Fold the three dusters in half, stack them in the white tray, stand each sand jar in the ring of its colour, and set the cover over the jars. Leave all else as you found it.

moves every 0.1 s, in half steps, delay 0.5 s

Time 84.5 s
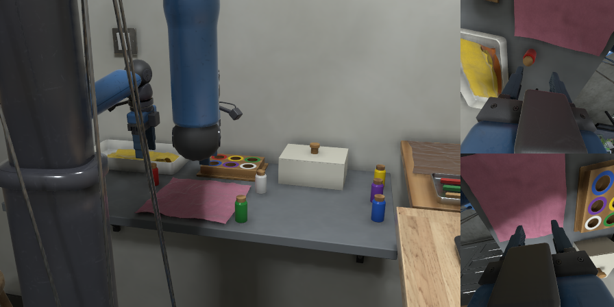C519 R481609564501600505527495596056e478567483 L435609580501600505473505404057e384564516

R512524488498500500500 L513524490
R507512495 L507512495
hold
hold
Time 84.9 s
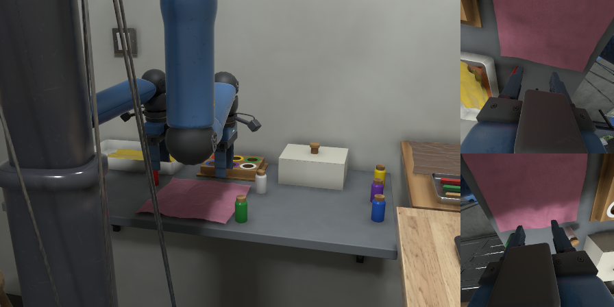C519 R491615555500600501527499596056e475566476 L445615571500600502473501404057e387564516

hold
hold
hold
L498498500
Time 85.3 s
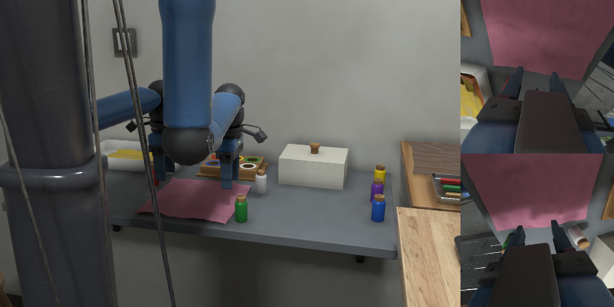C519 R494621552499600500527500596056e474566475 L448621569499600501473500404057e388564515

hold
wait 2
R500506498 L502506500
R500514498500502500500 L502514498
R501524496 L503522495
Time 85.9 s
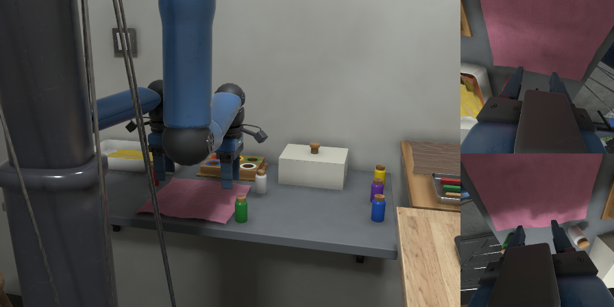C519 R494621552500600500527500596056e474566475 L448621569500600501473501404057e388564515

R501530496 L503530493498502498500
R501532496 L503532495
R500530498 L502530498
R500528498 L502526498
R500524500 L500524500
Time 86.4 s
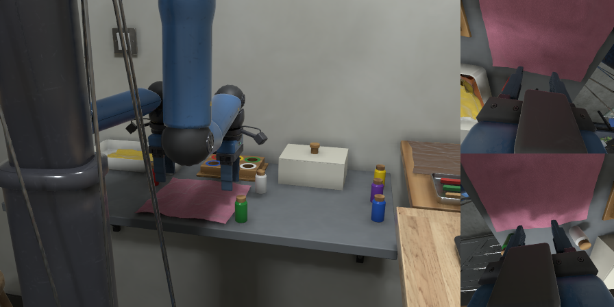C519 R494622552500600500527500596056e474566474 L448622568500600501473501404057e388564515

R500518500 L500520500
R500512500 L500514500
R500506500
R500502500
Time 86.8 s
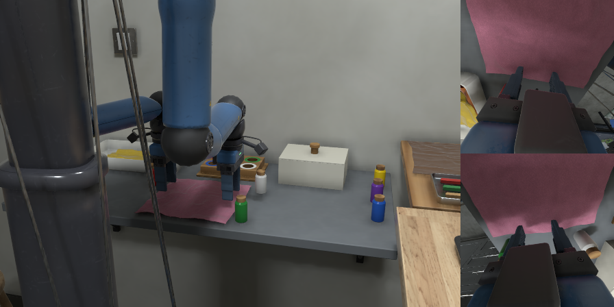C519 R494629551500600500528500596056e474566474 L449629568500600500472500404057e388564515

hold
hold
R500500500 L500502500
R500502500 L500504500
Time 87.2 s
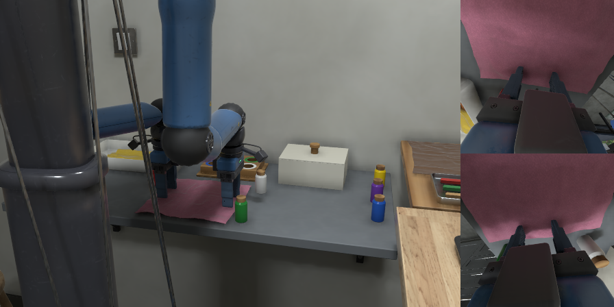C519 R494634551500600500528500596056e474566474 L449634567500600500472500404057e389564516

R500504500 L500504500
R500504500 L500504500
L500506500
L500506500
R500502500 L500506500
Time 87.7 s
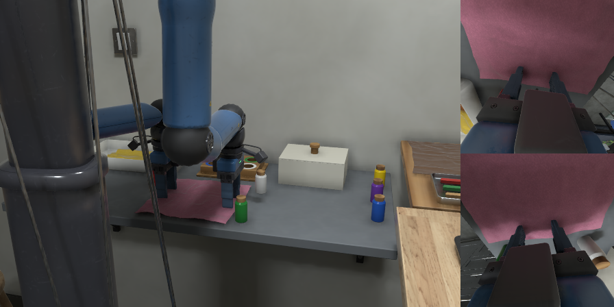C519 R494634551500600500528500596056e474566474 L449634567500600500472500404057e389564516

R500504500 L500508500
R500504500
R500504500 L500506500
R500506500
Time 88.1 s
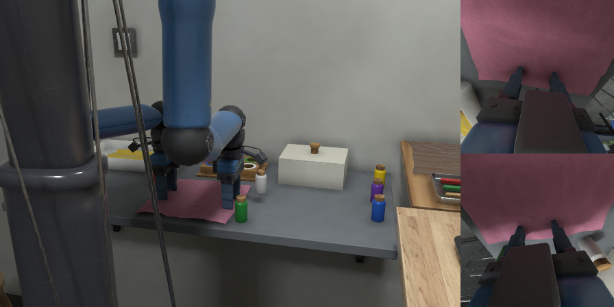C519 R494635551500600500528500596056e474566474 L449635567500600500472500404057e389564516

hold
hold
hold
hold
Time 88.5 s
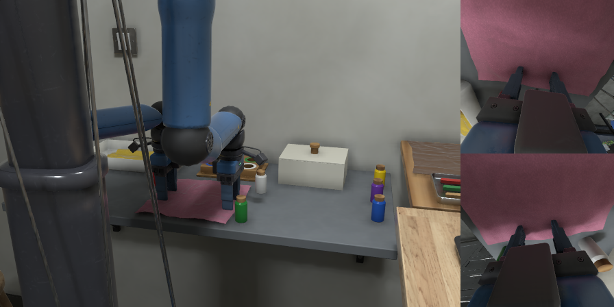C519 R494635551500600500528500596056e474566474 L449635567500600500472500404057e389563516

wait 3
R500506500500500500492 L500504500500500500491
hold
L500506500
R500504500
hold
hold
R500506502500500500491 L500506500500500500492
hold
hold
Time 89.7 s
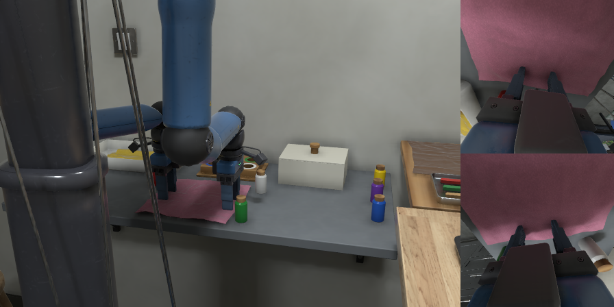C519 R494635551500600500528500596052e474566474 L449635567500600500472500404049e389564516

hold
R500504500500500502490 L500506500500500500490
hold
R500506500
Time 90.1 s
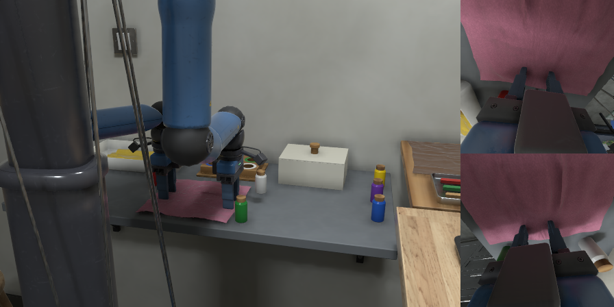C519 R494635551500600500528500596041e474566474 L449635567500600500472500404041e389563516

hold
R500506500500500500493 L498504500500500500492
hold
L500506502
